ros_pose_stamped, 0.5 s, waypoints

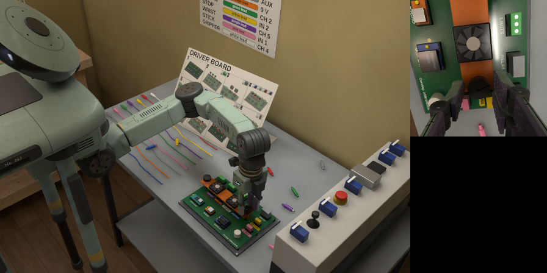R 489 -408 82, 0 0 -100, 99 -12 0, 33. Base. Camera -127 -913 995, 51 58 -63, 74 -67 0
pose: {position: {x: 0.4894, y: -0.4083, z: 0.0815}, orientation: {x: -0.749, y: -0.662, z: 0.001, w: 0.001}}
gripper: {position: 0.0333}
base: {forward: 0.0000, left: 0.0000, turn_left: 0.000}

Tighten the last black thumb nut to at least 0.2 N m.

pose: {position: {x: 0.4891, y: -0.4085, z: 0.0823}, orientation: {x: -0.513, y: -0.858, z: -0.001, w: 0.001}}
base: {forward: -0.0001, left: 0.0000, turn_left: 0.000}
